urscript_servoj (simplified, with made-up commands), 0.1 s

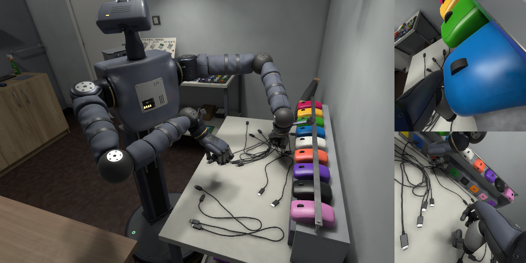R joints 73 13 -92 118 -143 84 -102, 399 90 82, 0 0 -100, 87 49 0, 12, tips 17 27 106, 18 66 108, 6 43 74, -10 40 66, -21 39 59. L joints 91 51 -114 91 -96 92 -5, 498 372 27, 18 -10 -98, 67 -71 19, 0, tips 14 -38 106, 19 -51 108, 6 -44 67, -10 -41 59, -21 -40 54. Torso joints 686. Base. Camera 947 -410 672, -69 51 -51, 63 77 -8
right: servoj([1.2728, 0.2226, -1.6120, 2.0678, -2.5025, 1.4620, -1.7873])
right: rq_move(222)
right: set_thumb([0.017, 0.027, 0.106])
right: set_index([0.018, 0.066, 0.108])
right: set_middle([0.006, 0.043, 0.074])
right: set_ring([-0.010, 0.040, 0.066])
right: set_little([-0.021, 0.039, 0.059])
left: servoj([1.5855, 0.8966, -1.9911, 1.5869, -1.6727, 1.6045, -0.0803])
left: rq_move(255)
left: set_thumb([0.014, -0.038, 0.106])
left: set_index([0.019, -0.051, 0.108])
left: set_middle([0.006, -0.044, 0.067])
left: set_ring([-0.010, -0.041, 0.059])
left: set_little([-0.021, -0.040, 0.054])
set_torso([0.686])
set_base([0.000, 0.000, 0.0000])

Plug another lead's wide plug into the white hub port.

right: rq_move(223)
right: set_ring([-0.010, 0.040, 0.067])
left: servoj([1.5833, 0.9536, -1.9653, 1.6198, -1.6643, 1.5425, -0.1121])
left: set_thumb([0.018, -0.043, 0.104])
left: set_index([0.020, -0.047, 0.106])
left: set_ring([-0.010, -0.042, 0.059])
set_base([0.000, 0.000, 0.0003])
